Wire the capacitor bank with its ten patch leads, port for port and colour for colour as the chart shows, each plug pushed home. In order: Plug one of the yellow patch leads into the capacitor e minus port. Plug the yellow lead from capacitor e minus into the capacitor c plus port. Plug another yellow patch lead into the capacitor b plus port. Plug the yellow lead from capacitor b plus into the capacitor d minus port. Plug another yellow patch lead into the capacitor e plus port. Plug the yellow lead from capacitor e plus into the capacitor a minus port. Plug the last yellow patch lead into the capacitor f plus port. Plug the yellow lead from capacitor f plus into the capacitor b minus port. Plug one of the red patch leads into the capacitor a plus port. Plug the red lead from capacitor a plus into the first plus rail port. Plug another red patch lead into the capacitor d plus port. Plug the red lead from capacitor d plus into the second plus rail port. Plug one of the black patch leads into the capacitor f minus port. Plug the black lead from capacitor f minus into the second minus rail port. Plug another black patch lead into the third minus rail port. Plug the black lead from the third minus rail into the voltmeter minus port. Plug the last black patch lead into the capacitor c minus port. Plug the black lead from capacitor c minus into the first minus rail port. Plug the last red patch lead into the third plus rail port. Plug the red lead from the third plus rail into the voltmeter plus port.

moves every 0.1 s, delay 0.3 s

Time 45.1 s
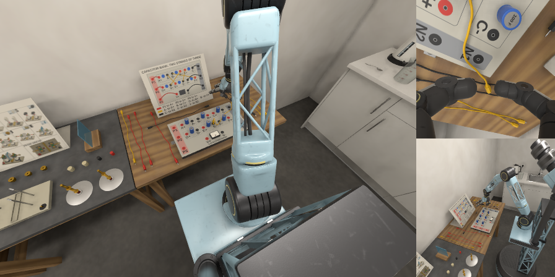C555 R534668444506598520420493559022t500477658i530625657m500521660r470625657e520516351

R503496504500501500500
R506492509500502500500
R510490515500505500500t500499500e495503503
R513492520500509500500e493507508
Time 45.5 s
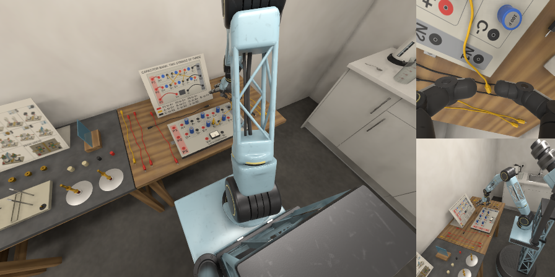C555 R534668444506598520420493559022t500476658i530625657m500522660r470625657e520516351

R514503525500511500500
R516515528500512500500
R518523529500511500500
R517522527500509500500
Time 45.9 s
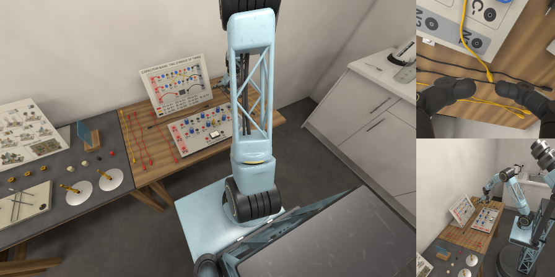C555 R539664451508598519426493566024t500475658i530625657m500522660r470625657e519517352

R514515521501506500500
R510509514501504500500
R505504507
hold
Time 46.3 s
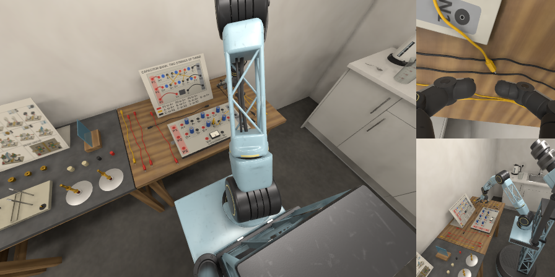C555 R546673462511598517436494577024t500475658i530625657m500522660r470625657e518527364

hold
hold
R498506498500499500500
R495513495500498500500
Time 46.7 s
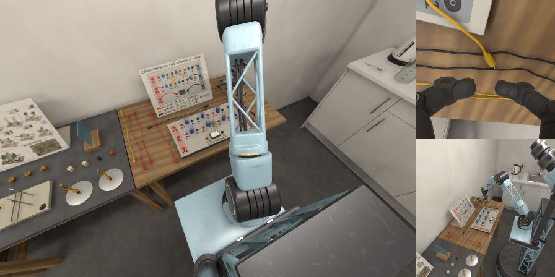C555 R548674465511598517438493578024t500475658i530625657m500522660r470625657e519530368

R492524492500497500500
R490530491500496500500
R493531494
R497526497
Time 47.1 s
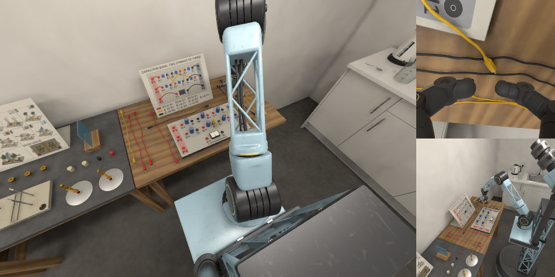C555 R546679463511598518436493577024t500475658i530625657m500522660r470625657e519532369

R499520499
R500513500
R500506500
hold
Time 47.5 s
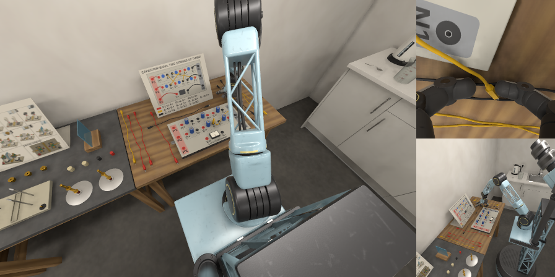C555 R544691461510598517434493575024t500475658i530625657m500522660r470625657e519537374

Rt500499502
Rt500499503
Rt500498503m500498500
Rt500498502m500495500
hold
Rm500495500
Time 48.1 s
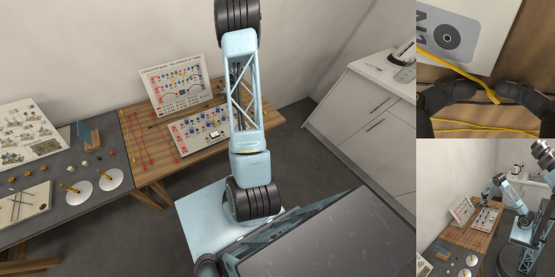C555 R544691462511598517434494575023t500476656i530625657m500522660r470625657e518537374

Rm500495500
Rm500495500
Rm500495500
Rm500495500
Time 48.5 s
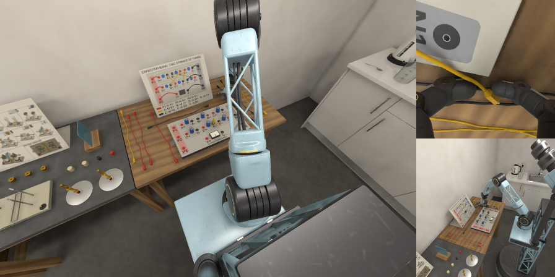C555 R544691462511598517434494575018t500476656i530625657m500517660r470625657e518537374

Rm500495500
Rm500495500
Rm500495500
Rm500495500
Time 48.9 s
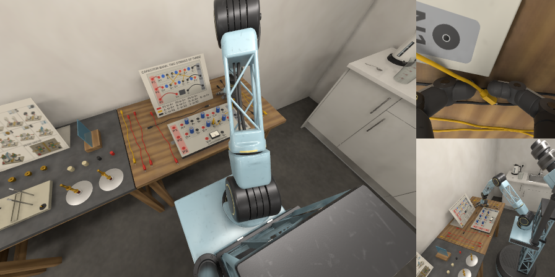C555 R544691462511598517434494575013t500476656i530625657m500512660r470625657e518537374

Rm500495500
Rt500504501i500499501m500496498r500499500
Rt500511498i500495504m500488492r500496503
Rt500516495i500493506m500481486r500493506
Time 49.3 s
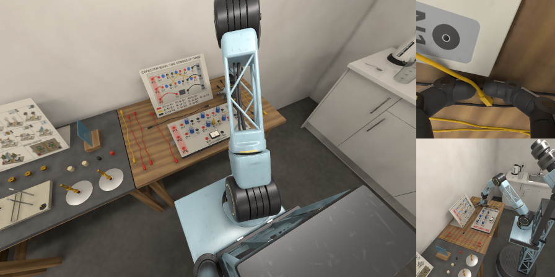C555 R544691462511598517434494575007t500476656i530625657m500506660r470625657e518537374

R499503501t500516494i500493506m500479485r500493506
R499497501t500515494i500492506r500494504
R499489500i500492506m500480486r500495504
R499477499t500513495i500492506m500481487r500496503
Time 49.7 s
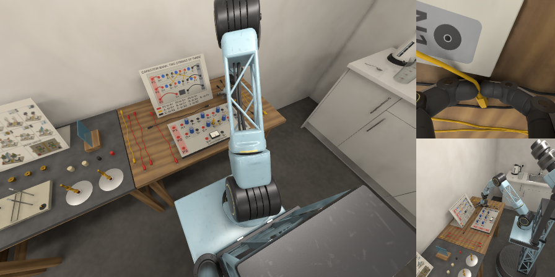C555 R544691461511598517434494575000t500480655i530621660m500502658r470617663e519537374

R498468498t500510497i500492505m500485491r500498501
R497469498t500506499i500492505m500490495r500497502
R498478498i500492505r500498501
R499489499t500507497i500492505r500498501
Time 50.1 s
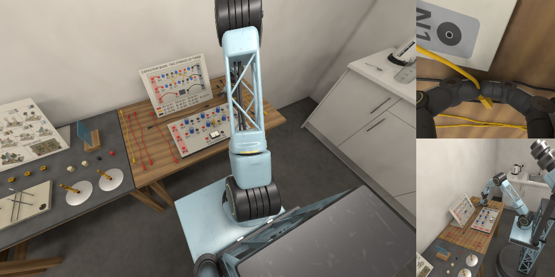C556 R544687461510598518434493575000t500483656i530612667m500501658r470609670e519534372

Ri500494503r500499500
Ri500497501r500498501
Ri500499500r500497502
Ri500509494r500508494
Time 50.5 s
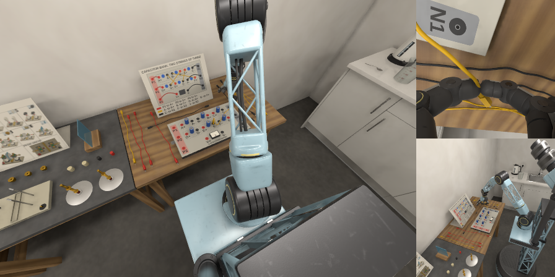C555 R543677461510598518434493575000t500482657i530603673m500502660r470606672e518529367

Ri500515491r500513491
Ri500514491r500513491
Ri500514490r500513490
Ri500513489r500511491
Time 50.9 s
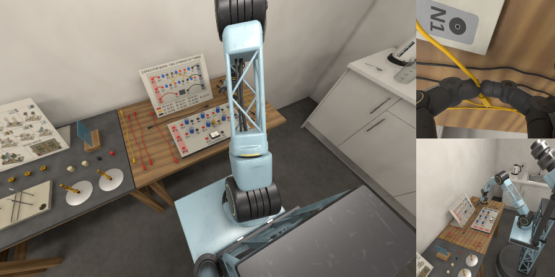C555 R543677461510598518434493575000t500482657i530603672m500502660r470607670e518529367

Ri500510492
hold
Ri500503498
hold
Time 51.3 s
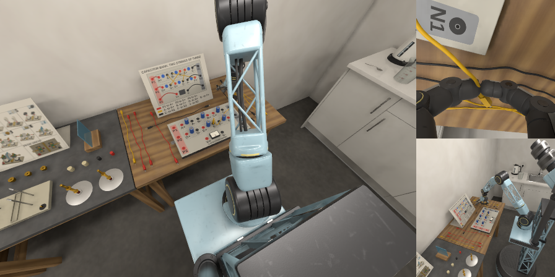C555 R543677461510598518434493575000t500482657i530622658m500502660r470625657e518529367

hold
R498497495498499503500
R495493488495499506500
R490488479490499511500e520492494
R484483473486498515500
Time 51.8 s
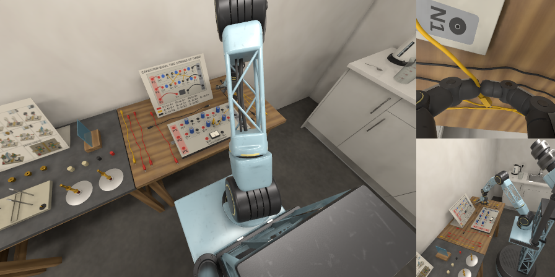C555 R543677460510598517434493575000t500482657i530626656m500502660r470626656e518529367

R475473468482497520500
R468464465478496524500
R462461469476495525500
R458463475475495525500
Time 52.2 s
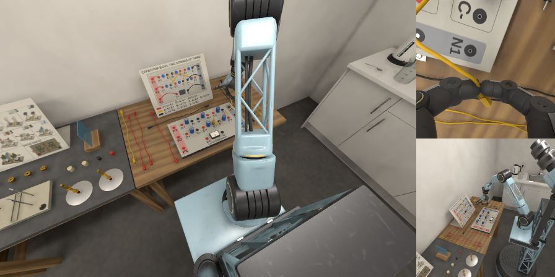C556 R537672451493600503433493574000t500482657i530626656m500502660r470626656e526526364

R458472482473495524500
R461482488473496523500
R469499494474497521500
R477513496475498520500
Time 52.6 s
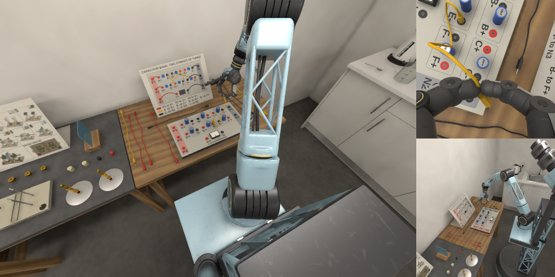C555 R521656438462588471431494572000t500482657i530626656m500502660r470626656e536526364

R485524498477498518500
R490532499479499515500
R495533499483500512500
R497528499487501509500e507546524
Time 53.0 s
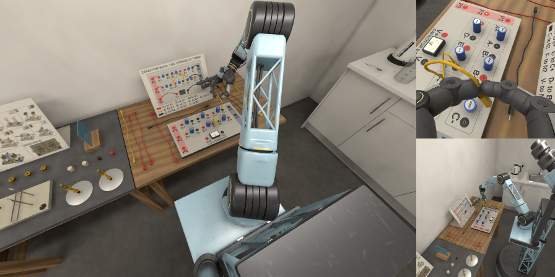C555 R508656435444560443428499570000t500482657i530626656m500502660r470626656e542543379

R499519499492501506500
R499509499496500503500
hold
hold
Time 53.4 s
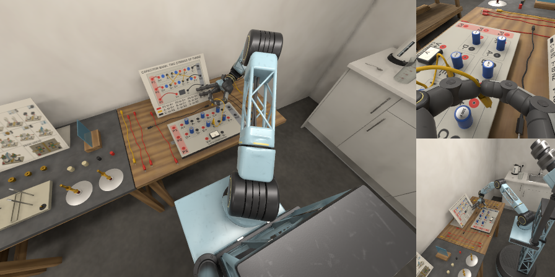C556 R506668435436536432428503569000t500482657i530626656m500502660r470626656e547568394

R500500500500501500500
R500500500
hold
R500497499501500499500
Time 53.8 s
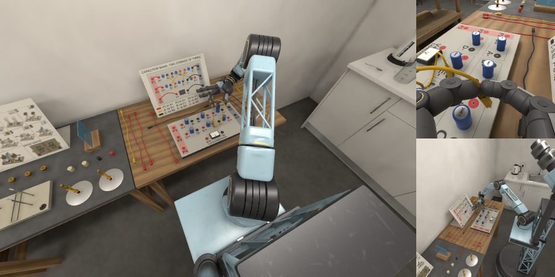C555 R506669435436535431428503569000t500482657i530626656m500502660r470626656e547569394

R500490499504499497500
R500481499508499494500
R500472498513499491500e502455476
R501467498517498489500e509446467
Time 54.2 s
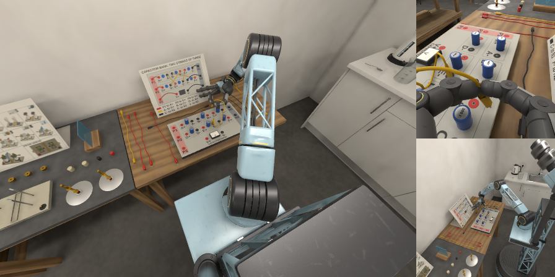C556 R506668434436536432428503569000t500482657i530626656m500502660r470626656e547568394

R505466499520498486500e511443460
R506470500522498484500e508444456
R509480502525498482500e504447454
R513492505528498480500e492451455
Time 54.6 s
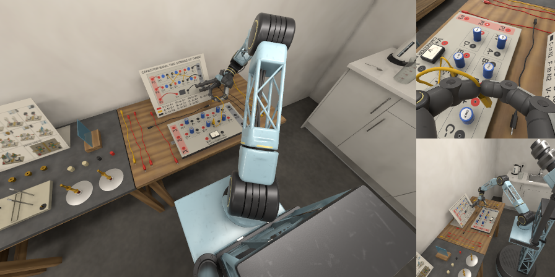C555 R507657434444556440427500568000t500482657i530626656m500502660r470626656e548552385

R517509507528498480500
R520524508527498480500
R524534508526498481500
R527538506525498482500
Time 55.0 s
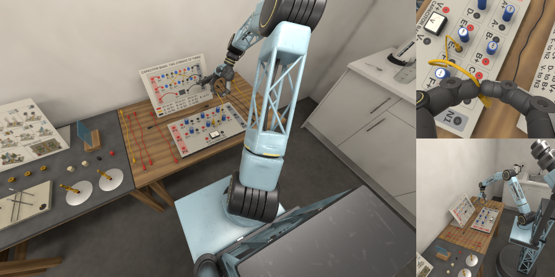C555 R512652436464586465424495565000t500482657i530626656m500502660r470626656e549530367

R527537504523498482500
R524530501520499484500
R519523499517500487500
R514520497513500491500
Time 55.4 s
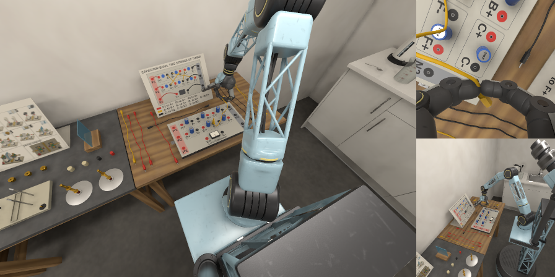C555 R523666440489599497421493561000t500482657i530626656m500502660r470626656e541520357

R509521498508500494500
R505525499
R502525500
R500520499
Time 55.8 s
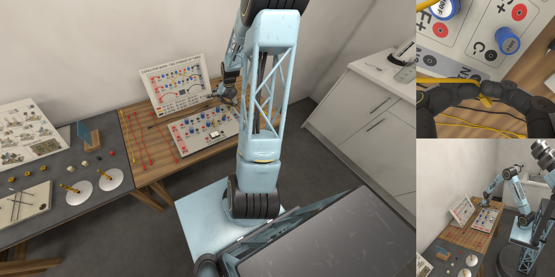C555 R531677440505598519420493559000t500482657i530626656m500502660r470626656e531518355

R500513499
R501506499
Ri500501499
hold
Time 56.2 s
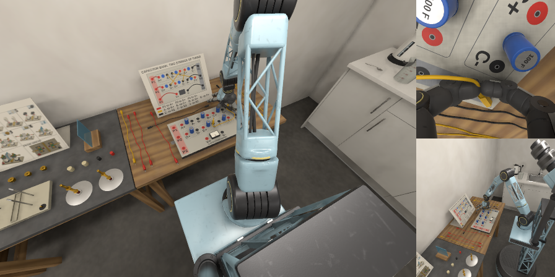C556 R531684440506598519420493559000t500482657i530626656m500502660r470626656e529522359

hold
hold
Rt500504502i500498501m500512501r500499501
Rt500500502m500518501
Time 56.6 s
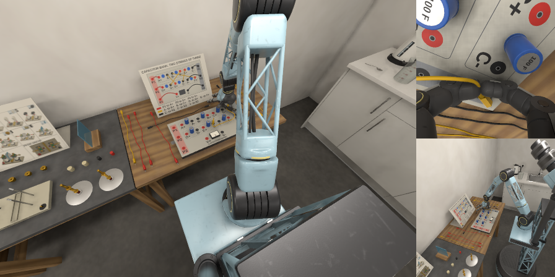C555 R531685440506598519420494559000t500482656i530626655m500502659r470626656e528522360

Rt500496502i500499501m500523500
Rt500490503m500520499
Rt500488504m500507500
Rt500488504m500499501
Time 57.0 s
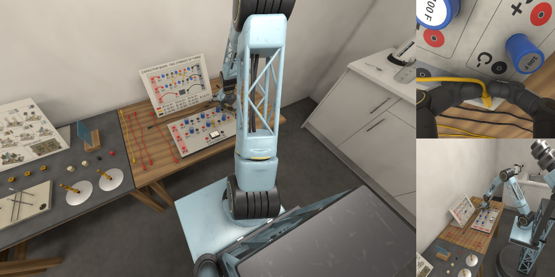C555 R531685440506598519420494559007t500484657i530624657m500515660r470625657e528522360

R501500499t500489504m500495501
R501494499t500490503
R501486499t500492503
R501478500t500498501
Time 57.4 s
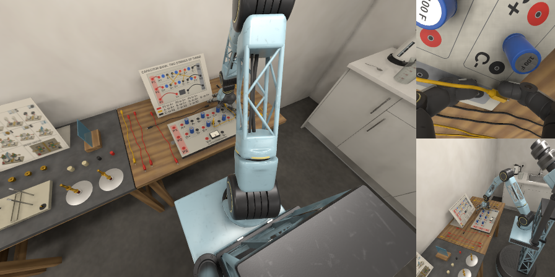C555 R531684440506598519420494559025t500476657i530625657m500524660r470625657e528522360

R503472503t500503499
R506469508t500505498
R507472510
R506478509t500503499
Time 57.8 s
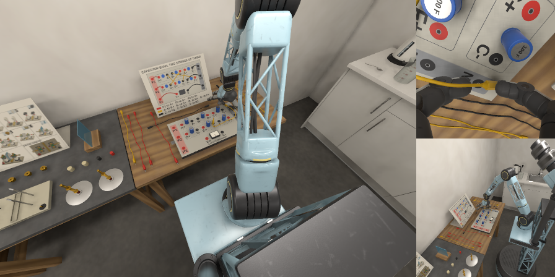C555 R531678440506598520420493559029t500470660i530625657m500523660r470625657e529519356

R504488505
R502495503
hold
hold
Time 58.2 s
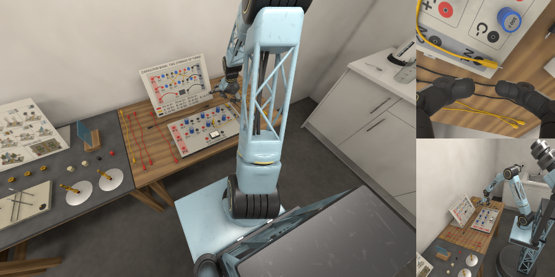C555 R534667444506598520420493559025t500474658i530625657m500523660r470625657e532515351

hold
R502497496500496500500t500503500m500498500
R505493492500491500500t500501499i500499501m500497498r500499501
R509488487500484500500t500505497i500495504m500490495r500497503
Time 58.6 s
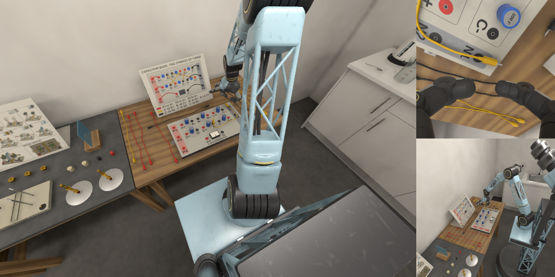C555 R534667444506598519420493559024t500475658i530625657m500523660r470625657e532515350

R511484484499479500500t500501500i500500499m500499500r500500499
R511483486499475501500t500502499i500499501m500496499r500499501
R509482490499472501500t500499502i500503497m500504503r500502498
R505488498498470500500t500500501i500502499
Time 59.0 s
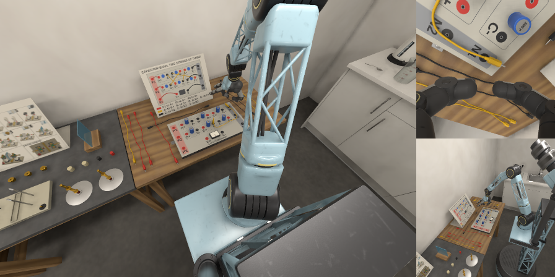C555 R537662439502598520409494541015t500478656i530622659m500516657r470623659e539512344

R499496508499469500500
R494509517499470501500r500502498
R492521521500473501500
R491525518501480501500r500504496
